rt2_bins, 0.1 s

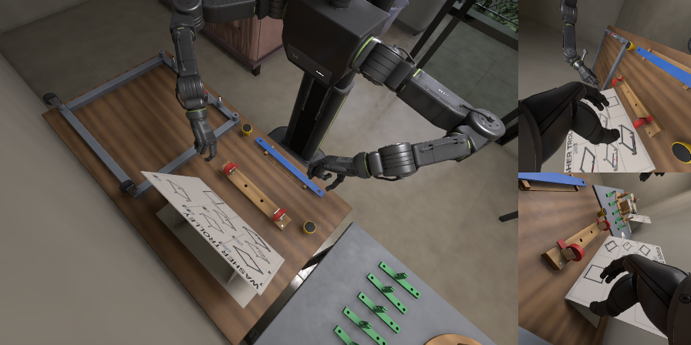R 585 -35 942, 42 -1 -91, 1 100 0, 43, tips 13 12 104, 20 67 105, 5 67 105, -8 33 55, -18 33 50. L 440 310 1039, 47 -2 -88, -8 100 -6, 43, tips 13 -12 104, 20 -67 105, 5 -67 105, -8 -34 55, -18 -33 51. Base. Camera 814 357 1671, -38 -26 -89, -69 72 8

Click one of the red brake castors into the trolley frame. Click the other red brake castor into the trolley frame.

0 128 128 128 128 128 128 119 128 128 128 128 128 128 128 128 128 128 128 128 128 128 128 128 128 128 128 128 128 119 128 128 128 128 128 128 128 128 128 128 128 128 128 128 128 117 141 128
